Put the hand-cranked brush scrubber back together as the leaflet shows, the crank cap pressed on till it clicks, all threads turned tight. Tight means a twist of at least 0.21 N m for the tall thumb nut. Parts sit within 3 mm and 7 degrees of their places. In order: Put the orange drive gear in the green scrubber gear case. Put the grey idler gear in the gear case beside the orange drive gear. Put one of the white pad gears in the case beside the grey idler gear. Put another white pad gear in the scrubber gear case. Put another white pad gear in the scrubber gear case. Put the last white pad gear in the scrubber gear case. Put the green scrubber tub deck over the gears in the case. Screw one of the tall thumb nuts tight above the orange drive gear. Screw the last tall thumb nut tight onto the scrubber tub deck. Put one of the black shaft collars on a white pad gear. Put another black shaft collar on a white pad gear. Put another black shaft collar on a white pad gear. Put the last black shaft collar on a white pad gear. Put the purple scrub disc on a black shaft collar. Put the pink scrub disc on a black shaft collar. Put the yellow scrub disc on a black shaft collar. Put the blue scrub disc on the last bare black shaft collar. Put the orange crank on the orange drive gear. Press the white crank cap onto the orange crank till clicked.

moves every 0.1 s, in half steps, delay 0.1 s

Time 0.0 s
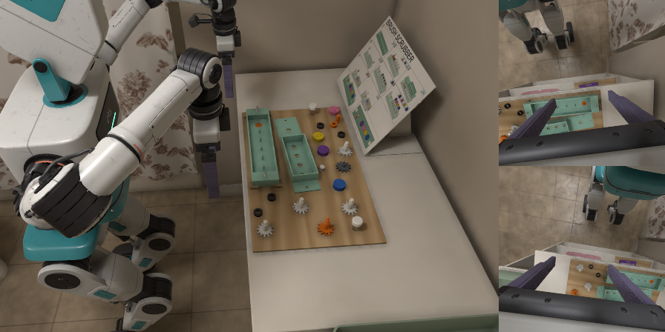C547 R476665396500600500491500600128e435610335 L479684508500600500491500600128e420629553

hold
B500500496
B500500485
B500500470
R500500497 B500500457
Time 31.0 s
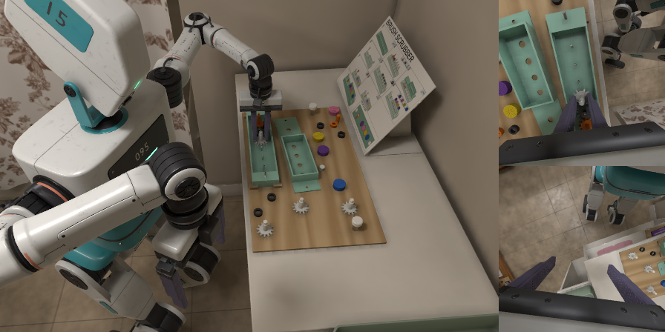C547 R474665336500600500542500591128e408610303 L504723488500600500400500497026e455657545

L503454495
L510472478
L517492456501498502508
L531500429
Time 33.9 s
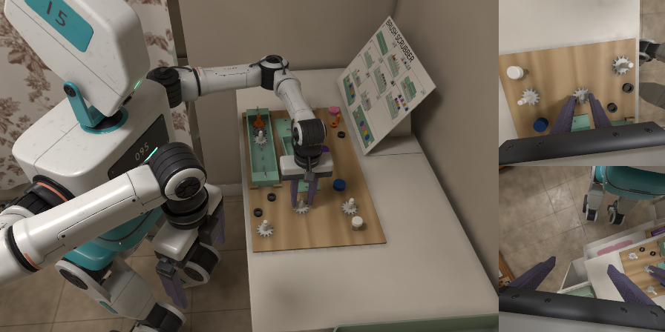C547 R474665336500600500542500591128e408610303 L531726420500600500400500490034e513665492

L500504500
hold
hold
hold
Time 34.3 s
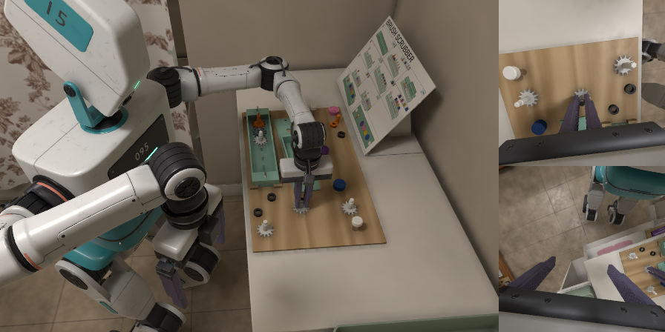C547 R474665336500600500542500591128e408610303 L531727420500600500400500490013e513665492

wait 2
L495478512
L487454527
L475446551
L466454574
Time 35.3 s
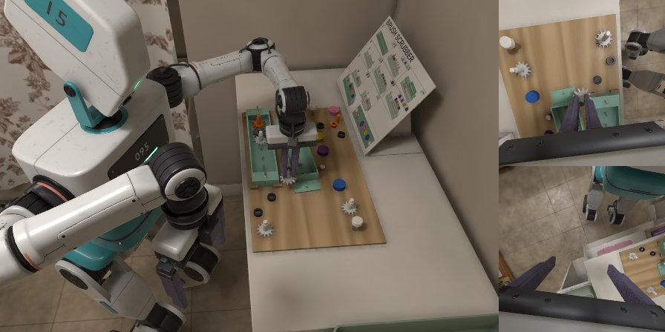C547 R474665336500600500542500591128e408610303 L520715444500600499400500491013e499661519

L450502604
L451502603
L455500594501502502500
L460500582
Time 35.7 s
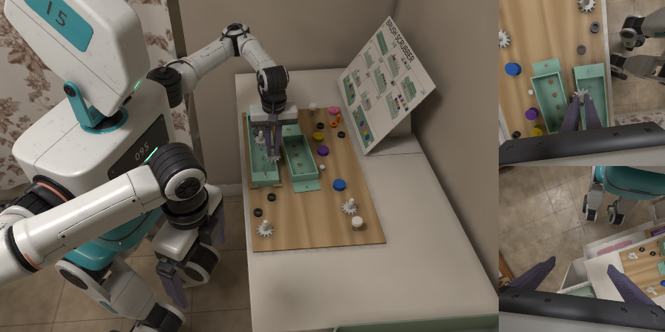C547 R474665336500600500542500591128e408610303 L510715466501600500400501492013e478659537

L470504560
L482510537
L492516518
L497520505
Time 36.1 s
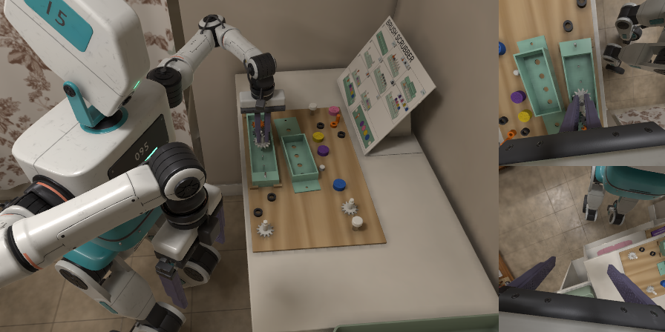C547 R474665336500600500542500591128e408610303 L504717478500600500400500493013e466657542

L500514500
hold
hold
L500500500
L500504500
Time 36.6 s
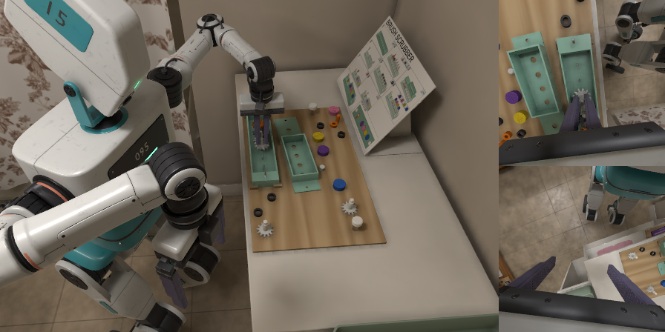C547 R474665336500600500542500591128e408610303 L504719478500600500400500493013e466657542

L500510500
L500510500498502501500
L500510500
L500510500500500500500
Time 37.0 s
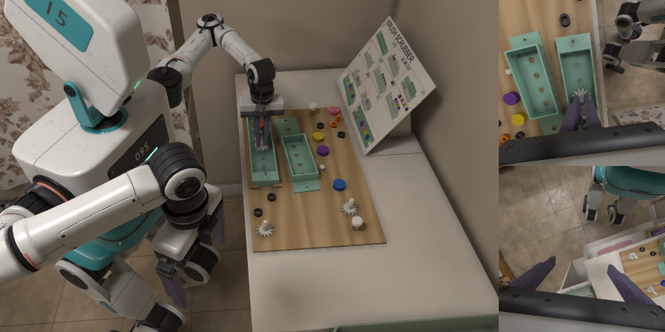C547 R474665336500600500542500591128e408610303 L504721478499600499400499494013e465657542

L500510500
L500510500
L500510500
L500510500
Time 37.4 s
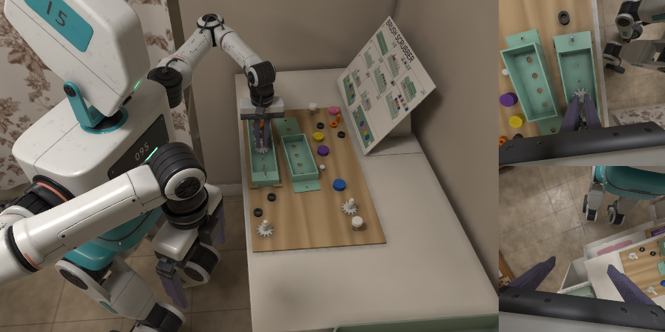C547 R474665336500600500542500591128e408610303 L504724478500600500400500493013e466657542

L500510500
L500506500
hold
hold
L500502500500500500513
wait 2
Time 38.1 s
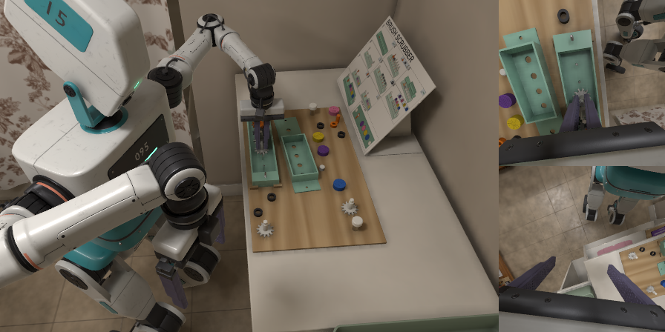C547 R474665336500600500542500591128e408610303 L504725478500600500400500493013e466657542

hold
hold
L500500500
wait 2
L500476500
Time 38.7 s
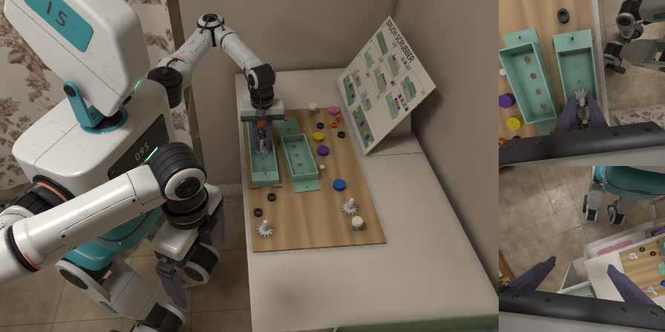C547 R474665336500600500542500591128e408610303 L504725478500600500400500493026e466657542

L500454500
L500446500
L500452497
L503470482
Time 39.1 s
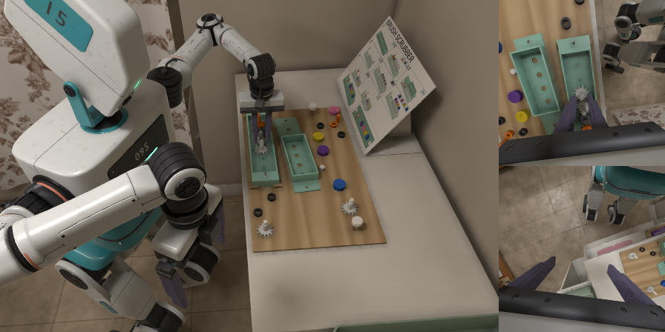C547 R474665336500600500542500591128e408610303 L504715478500600500400500493026e466657542

L503490461500502500508
L502500429500506500500
Re501500502 L503502400500508500500e607510440
L505502380500508500500
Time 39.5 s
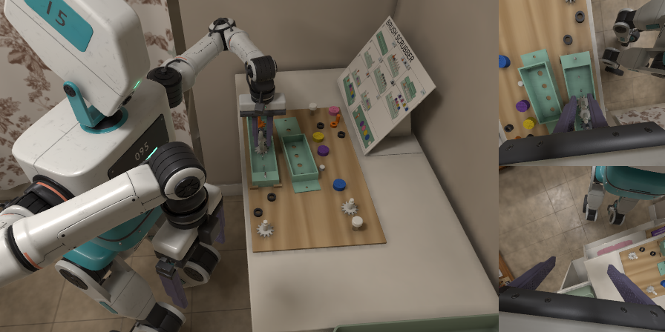C547 R474665336500600500542500591128e408610303 L505713463500600500400500497034e482659534

L505500374500508500500
L502500371498508501500
L504500370497508500500
L504500370499510498500e575496375
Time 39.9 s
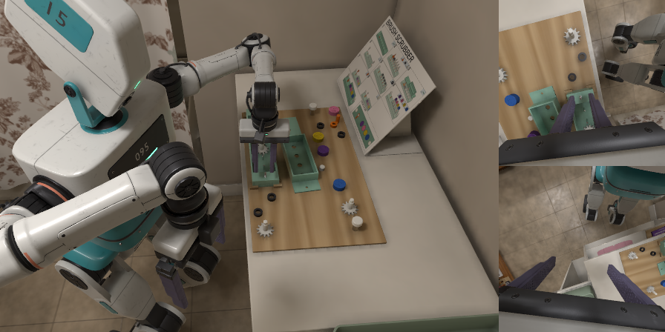C547 R474665336500600500542500591128e408610303 L505713435500600500400500503034e506660509

L505500371499510498500
L506500376497508500500
L506502387497506500500
L503506415497506500500
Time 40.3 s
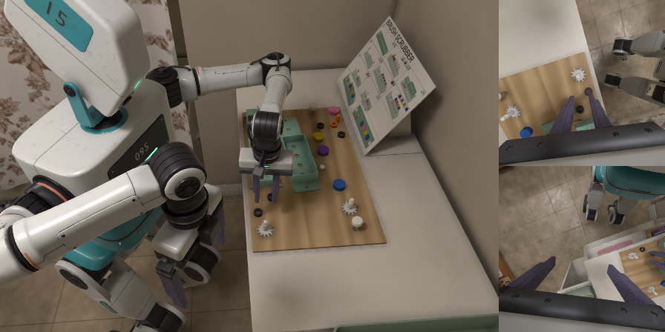C547 R474665336500600500542500591128e408609303 L506713408500600501400499509034e515659481

L502510448
L503512476
L502510493
hold
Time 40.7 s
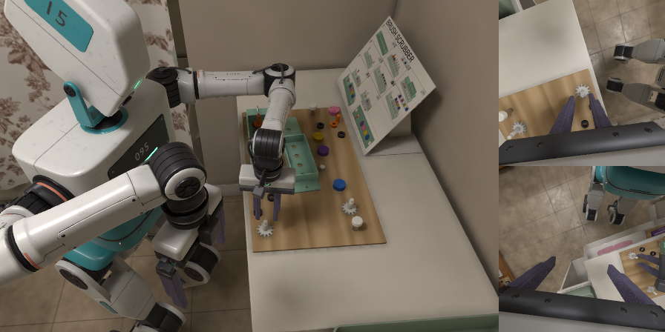C547 R474665336500600500542500591128e408610303 L506715401499600500401499511034e516660475

L500502500
hold
hold
L497510500
L496522498502500499500
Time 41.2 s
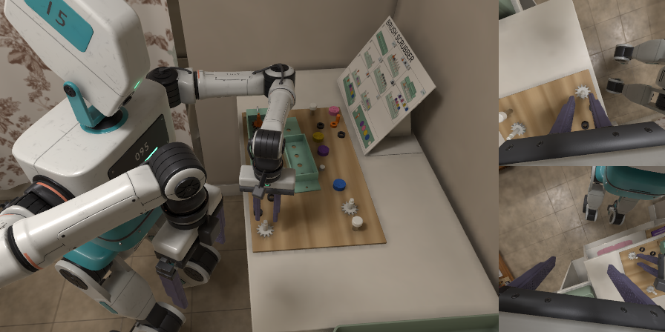C547 R474665336500600500542500591128e408610303 L506716401500600500401500511034e516660475

L496536498
L499544498
L500540500
L501528502500500500466
